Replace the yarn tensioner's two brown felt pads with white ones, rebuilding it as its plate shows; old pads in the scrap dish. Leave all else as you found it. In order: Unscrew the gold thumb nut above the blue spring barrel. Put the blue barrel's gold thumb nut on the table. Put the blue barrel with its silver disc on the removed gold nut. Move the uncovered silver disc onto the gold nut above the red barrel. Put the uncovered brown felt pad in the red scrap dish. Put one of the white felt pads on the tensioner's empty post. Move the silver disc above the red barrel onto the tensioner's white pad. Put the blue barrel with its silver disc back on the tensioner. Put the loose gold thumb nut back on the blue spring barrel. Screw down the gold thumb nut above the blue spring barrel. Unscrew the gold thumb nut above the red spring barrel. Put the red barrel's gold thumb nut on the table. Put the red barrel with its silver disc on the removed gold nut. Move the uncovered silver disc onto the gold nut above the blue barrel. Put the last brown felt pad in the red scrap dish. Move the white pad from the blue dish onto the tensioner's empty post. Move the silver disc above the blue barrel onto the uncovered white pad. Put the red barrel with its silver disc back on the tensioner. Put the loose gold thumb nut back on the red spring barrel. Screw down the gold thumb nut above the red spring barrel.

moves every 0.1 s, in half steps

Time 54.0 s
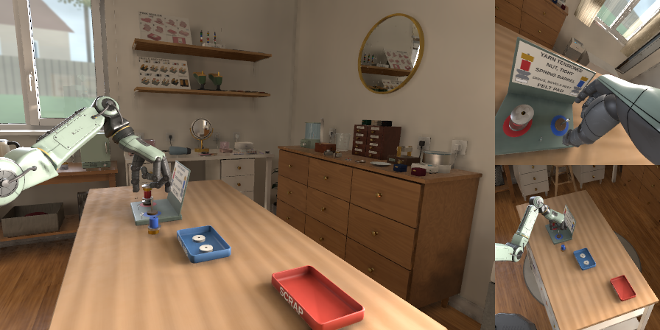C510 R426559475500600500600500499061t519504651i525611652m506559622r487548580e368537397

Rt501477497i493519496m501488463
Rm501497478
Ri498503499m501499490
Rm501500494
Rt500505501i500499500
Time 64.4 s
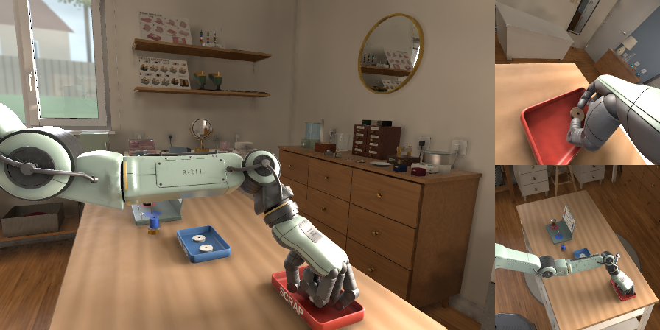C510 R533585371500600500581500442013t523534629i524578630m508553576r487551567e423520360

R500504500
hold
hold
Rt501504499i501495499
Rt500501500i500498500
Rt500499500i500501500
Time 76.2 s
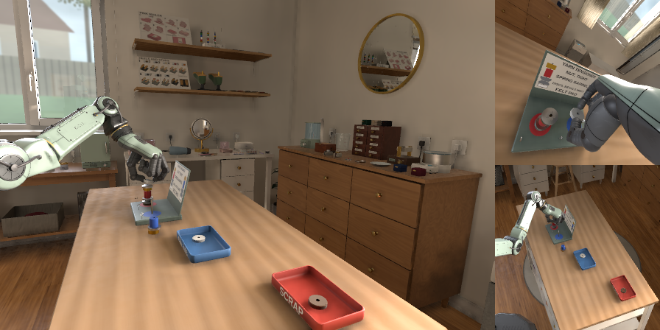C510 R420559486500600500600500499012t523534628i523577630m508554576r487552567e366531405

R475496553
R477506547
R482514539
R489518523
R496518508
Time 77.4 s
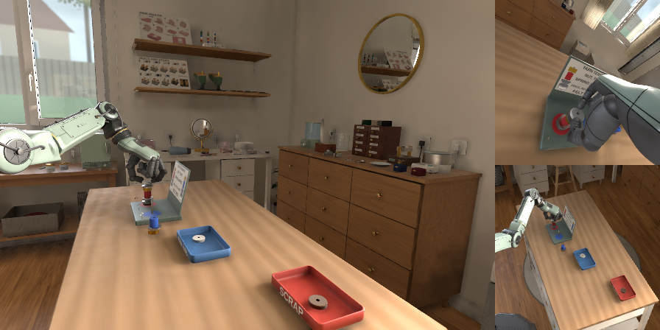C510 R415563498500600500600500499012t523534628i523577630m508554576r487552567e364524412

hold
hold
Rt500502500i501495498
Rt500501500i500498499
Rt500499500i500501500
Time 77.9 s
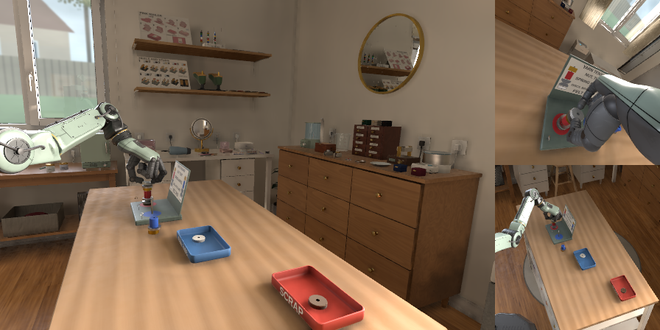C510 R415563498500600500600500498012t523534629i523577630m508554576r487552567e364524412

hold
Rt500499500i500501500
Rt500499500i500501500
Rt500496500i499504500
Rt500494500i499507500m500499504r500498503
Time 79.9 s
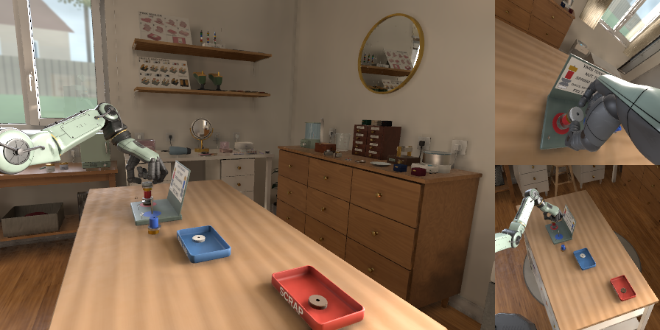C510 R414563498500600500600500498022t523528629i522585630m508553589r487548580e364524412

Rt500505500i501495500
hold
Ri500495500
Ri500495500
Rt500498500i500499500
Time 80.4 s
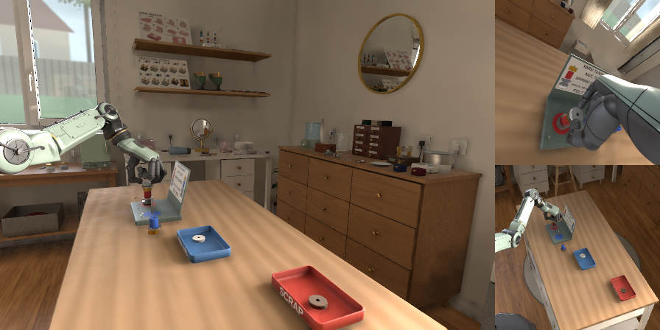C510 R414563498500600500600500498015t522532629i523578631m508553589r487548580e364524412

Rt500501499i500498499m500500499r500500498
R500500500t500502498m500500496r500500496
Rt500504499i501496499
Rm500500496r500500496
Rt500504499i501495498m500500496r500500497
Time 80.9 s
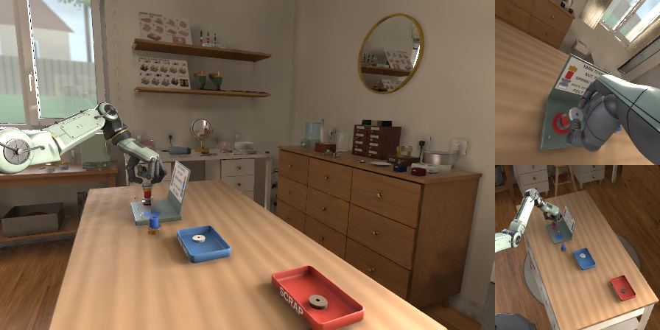C510 R414563498500600500600500498014t522532629i524578630m508553584r487548575e364524412

Rt500505498i500494498m500500496r500500497
Rt501506498i501494498m500500496r500501497
R500492498t500506498i501493498m500500496r500501497
R502476498
R509468484m500501497r500501497
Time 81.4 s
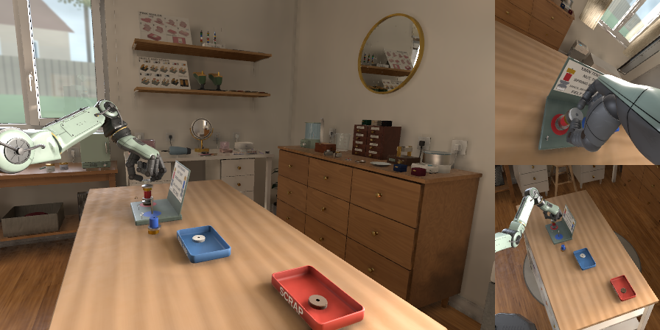C510 R415560498500600500600500499013t522533629i523577631m508553578r487549570e364523412

R518470463
R525482445
R530498438m500500499r500502499
R530512438
R527516444
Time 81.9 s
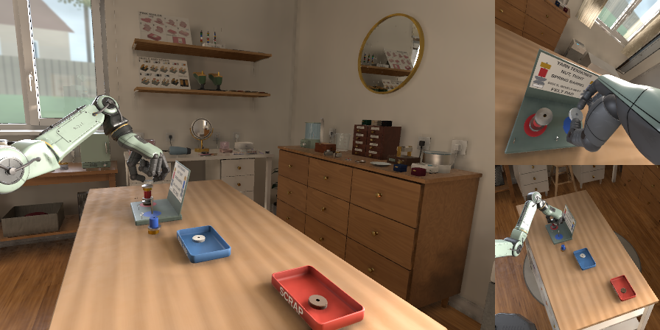C510 R422558482500600501600500498013t522533629i523577631m508554576r487552568e366532403

R523520453
R518526461
R512528473
R507526486
R502518496
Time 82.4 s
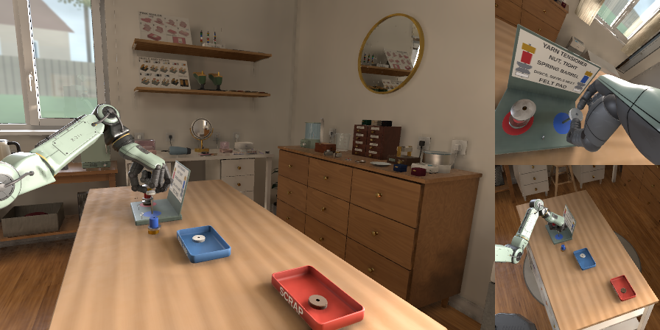C510 R426565475500600500600500498012t522533629i523577631m508554576r487552568e367539395

hold
hold
hold
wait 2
R500502502
R502502502
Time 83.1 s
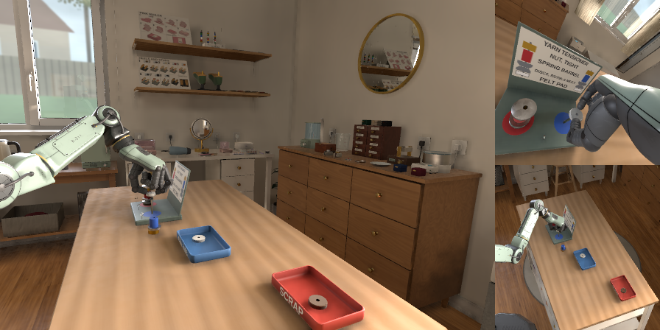C510 R426566475500600500600500498012t522533629i523577631m508554576r487552568e367539395

R502504500
R500504500
R500506500
R500504500
hold
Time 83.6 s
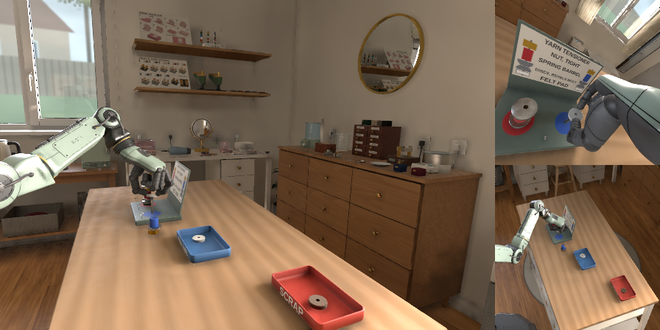C510 R426567475500600500600500498012t522534629i523576631m508554576r487552568e367539395

hold
hold
hold
hold
R500504498
R500510498t501504498i501495498
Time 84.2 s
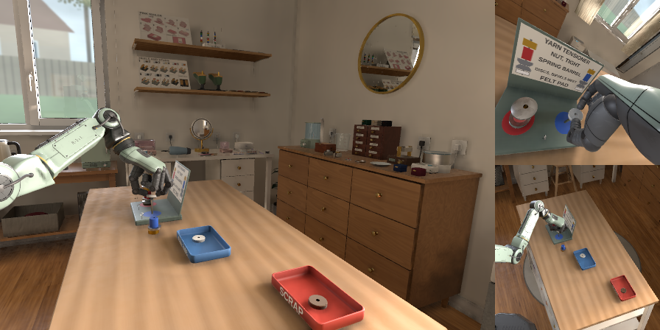C510 R426567475500600500600500498012t522534629i523576631m508554576r487552568e367539395

R500512500
R500514500i501496498
R500522502
R500530502
R500534500
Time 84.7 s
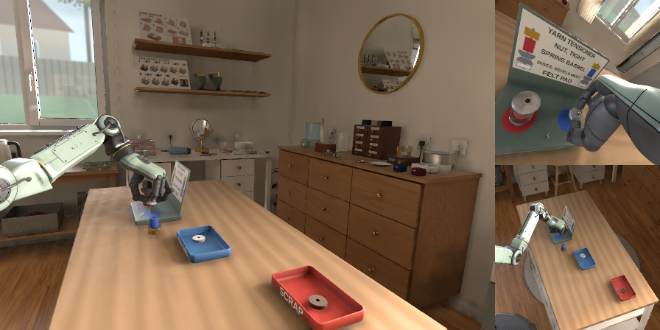C510 R426573475500600500600500498012t523534629i524577631m508554576r487552568e367540394

R500536500t500503498
R500534500
R500528500
R500516500
hold
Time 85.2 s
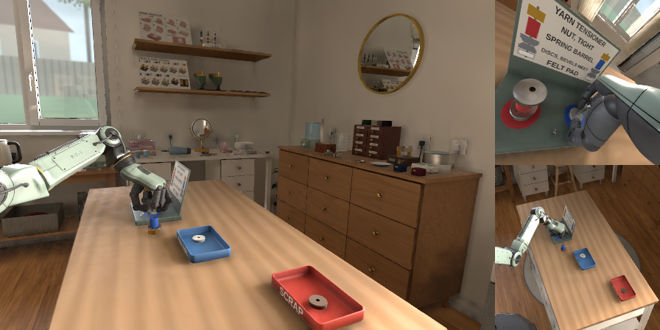C510 R426580475500600500600500498012t523534629i524577631m508554576r487552568e366541392

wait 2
Rt500502499i500498499
Rt499500500i500499500
Rt500499500i500501500
hold
Rt500498500i500502500
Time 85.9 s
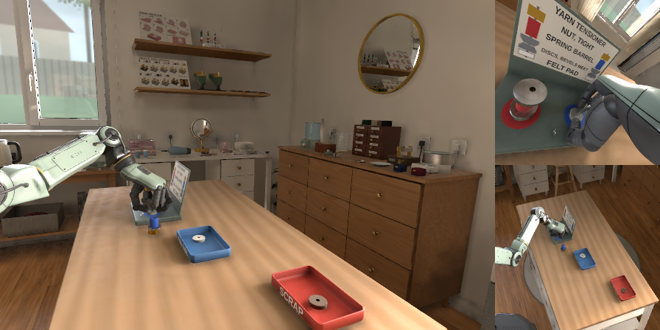C510 R426580475500600500600500498013t523533629i524578631m508554576r487552568e366542392

Rt500497500i499504500m500499504r500499503
Rt500494500i499507500m500499508r500499506
Rt500493500i499508500m500498509r500499506
Rt500496500m500500507r500499506
Rm500500505r500498505
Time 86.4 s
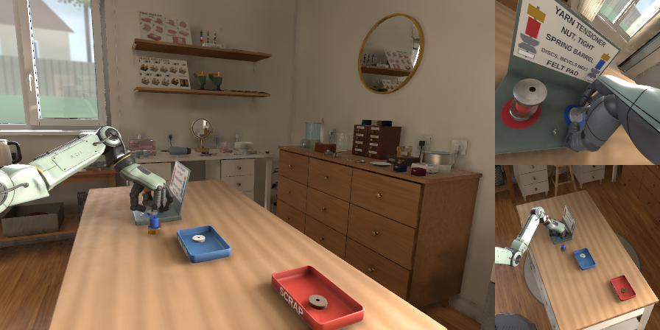C510 R426580475500600500600500498024t523526629i522586631m508552586r487550575e366542392

Rm500501504r500498505
hold
R500488500m500500501
R500466500
R500436500
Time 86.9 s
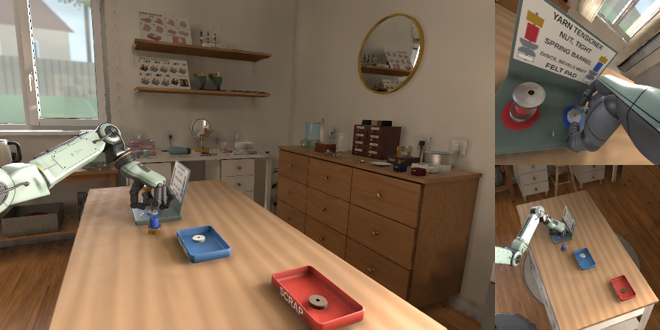C510 R426578475500600500600500498025t522526629i522587631m508553589r487548579e366541393

R500412500
R500410500
R500428500
R500454500
hold
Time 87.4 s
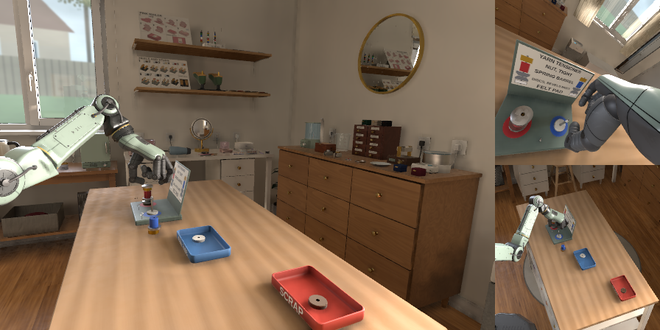C510 R426557475500600500600500498025t523526629i522587631m508552589r487548579e368537398

R502496500
hold
R500500500
Rt500499501i500501502m500500501
Rt500494509i500509511m499501513
Rt501481518i502523518m498511537
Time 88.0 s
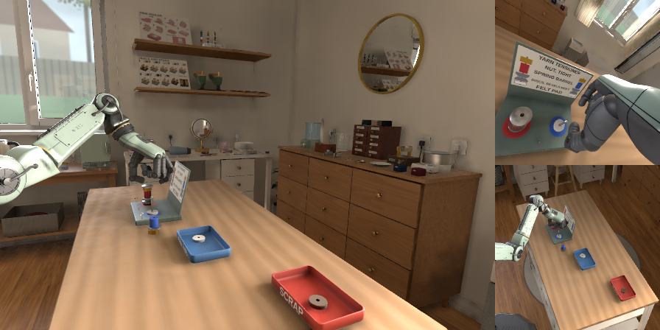C510 R426557475500600500600500498028t522524632i522590635m508552593r487548579e368536398

Rt501469517i504532515m499544555
Rt500470509i508526506m501571544
Rt497482501i507512500m502553520
Rt496492498i504503499m502532502
Rt497497499m501511500
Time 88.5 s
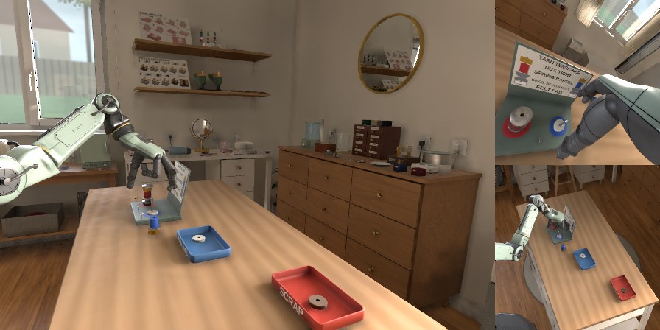C510 R426557475500600500600500498113t521489648i530624650m508619650r487548579e368536398

Rm500507500
hold
hold
hold
R491498517t500508501i501500499m500496500
R480496541t500511501i501496499m500493500
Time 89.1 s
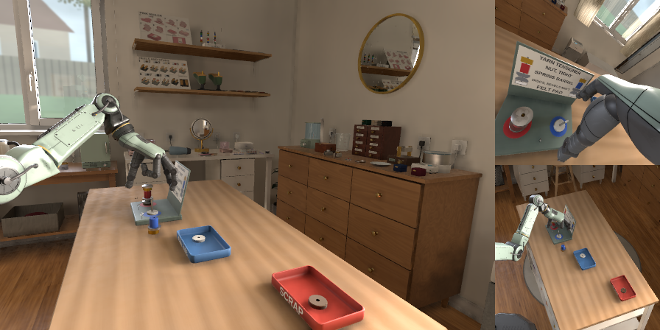C510 R425557476500600500600500498114t519489648i530619651m508625650r487548579e368536399

R468494564t500513501i501494499m500490500
R463492578t500511500i500494498m500489500
R464494574t500511500i500493499m500489500
R470498560502498500500t500511500i500492500m500489500
R479508543t500511500i500490500m500490500
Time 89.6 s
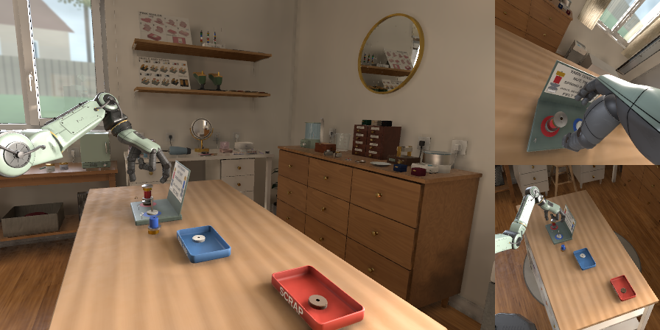C510 R416556495500600500600500499081t520508649i531608650m508608650r487548579e365524411

R486516529t500511500i500490500m500489500
R493512516t500510500i500489500m500489500
R498504504t500509500i500489500m500489500
Rt500506500i500490500m500490500
Rt500501500i500499500m500499500r500500499
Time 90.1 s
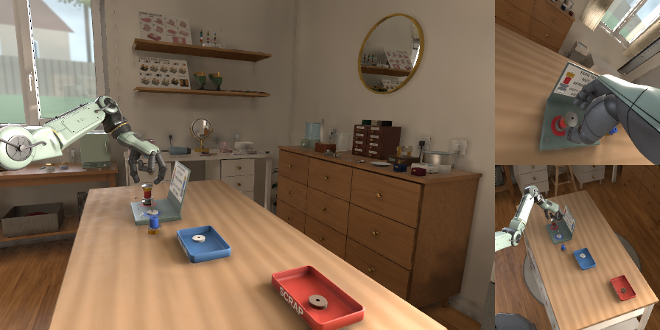C510 R414558499500600500600500499049t519523649i531591650m508591650r487548579e364522414

Rt500498500i500499500m501500500r500500501
Rt500501500i500498500m500498500
R500508500i500498500m500498500r499500500
R500518498t500501500r500500499
R500522498
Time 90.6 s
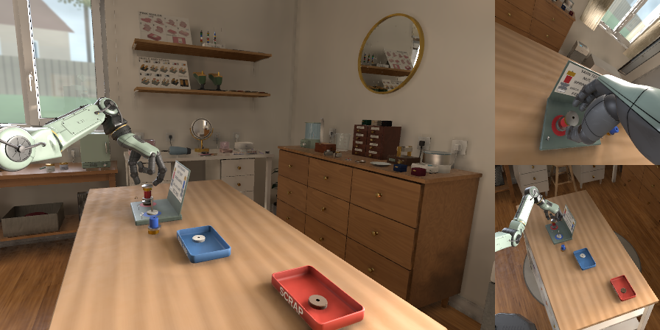C510 R414560499500600500600500499046t520524649i531589650m508589650r486548580e364523413

R502520500t500504500i500498500m500498500
R500512500t500501500i500499500m500499500r500500501
R500504500t500502500i500499500
Rt500499500m500499500
hold
Rt500501500i500499500
Rt500505500i500496500m500496500
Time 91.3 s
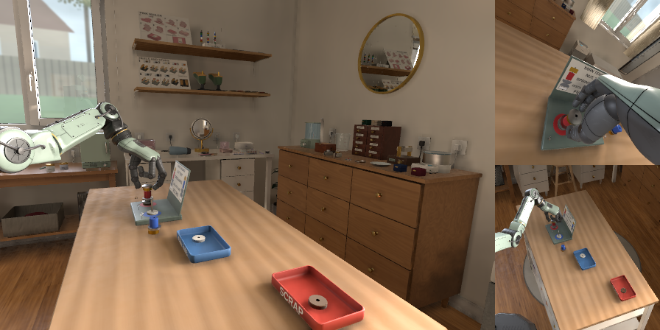C510 R414563499500600500600500499043t520525649i531588650m508587650r487548580e364523413

Ri500492500m500493500
Rt500505500i500495500m500495500
Rt500505500i500495500m500495500
Rt500505500i500496500m500496500
Rt500504499i500498500m500498500
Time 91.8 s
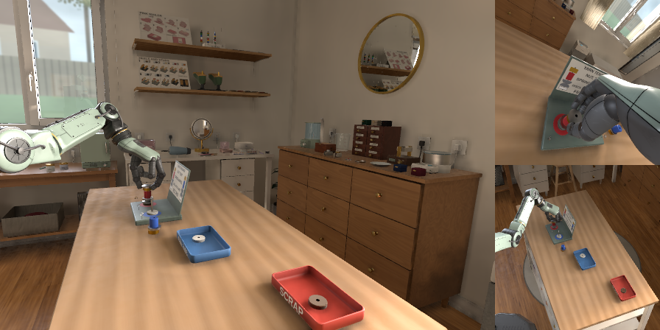C510 R414563499500600500600500499030t520531649i531580650m508580650r487548580e364523413

Rt502523493i498489497m500490496r500500497
Rt504539484i497481493m499483492r500500496
R500496500m499483492
R500492500t503536486i498480493m499482493r500500496
R502480494t503534487
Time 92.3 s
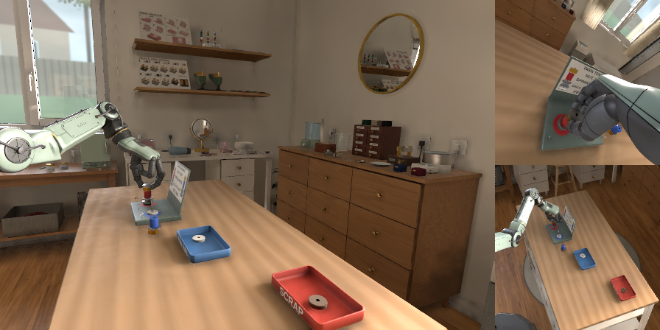C510 R414562499500600500600500499025t520535648i531580650m507579649r487548576e364523413

R507466484t502532488i498481494m500483494r500500497
R518468463t502529489i497484495m500485494r500501497
R530482440t502526491i497486496m500487495r500501497
R532500428t501523493i497487497m500488496r500501497
R532510430t501521494i498488497m500489496r500501497
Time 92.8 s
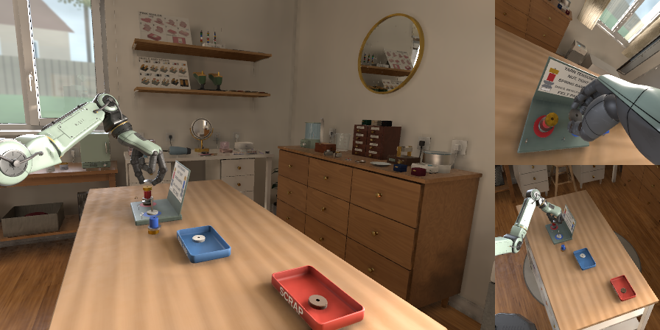C510 R419556489500600501600500499025t520534648i531579650m507579650r487549571e366530405

R527518442t501520494m500490496
R523520453t501518495i499489497r500501498
R516522469t501517495i498490497m500491496r500502498
R509524483
R502516494498502500500t501519495
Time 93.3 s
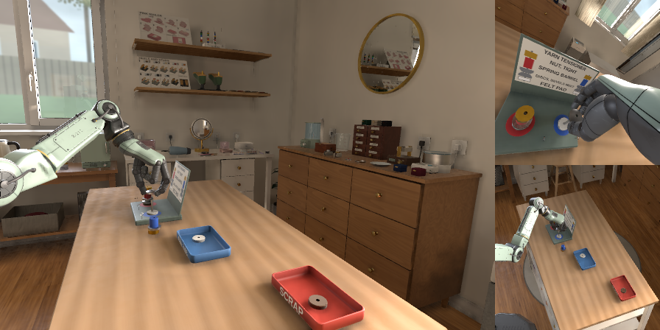C510 R425562476500600501600500499026t520533648i531579650m507579649r486552567e367538397

Rt501523493i498488496m500490496
Rt502526492i498487496m500488496
hold
Rt502527491i498487496
hold
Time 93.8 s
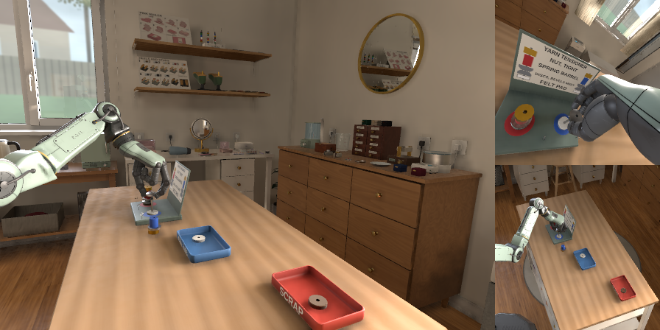C510 R425563476500600500600500498026t520533648i531578650m507578649r486552567e367538397

Rt502526492
hold
hold
R500502500t502524493i498488497m500489496
R498504500
R498504500
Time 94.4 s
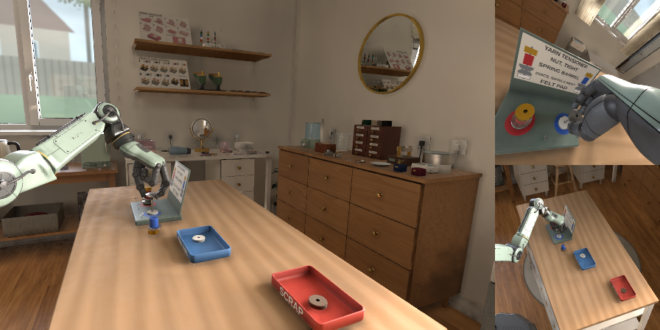C510 R425564476500600500600500498026t520534648i530579650m507579650r486552567e367538397

R500504500t501522494
R500506500t501521494i499488497m501490496
R500506500t501520494i499489497
R500504500m500491496
Rt501519495i498490497m500491497
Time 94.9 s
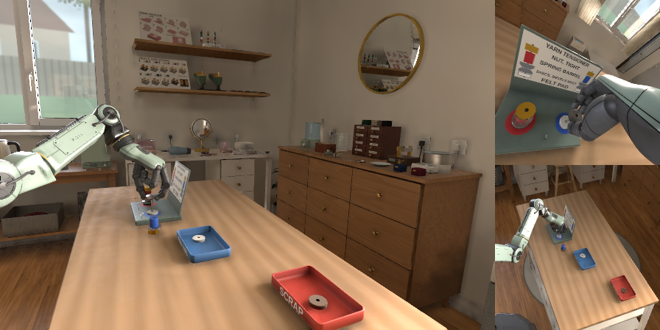C510 R425565476500600500600500498026t519533648i531578650m508579649r486552567e367538396

Rt501518495i498491497
hold
hold
R500504498t501517496m500492497
R500510498t501514496i498493498m500493497
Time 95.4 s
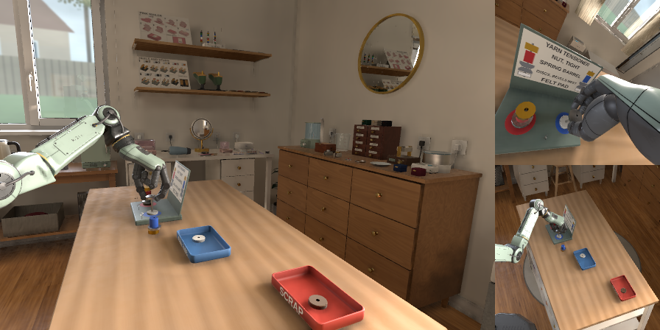C510 R425566476500600500600500498026t519533649i531578650m508579650r486552567e367538396

R500512500t501512497m500494498
R500510500t501511498i499494499m500495499
R500516500t501510498i499495499m500496499
R500522500t501509498
R500526500
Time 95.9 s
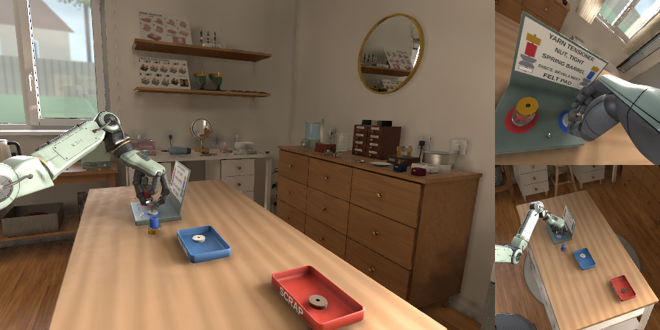C510 R425570476500600500600500498027t520533649i531579650m508579650r486552567e367539395

R500528500i499495499
R500528498t500508498
R500524498
R500514498
Ri499496499
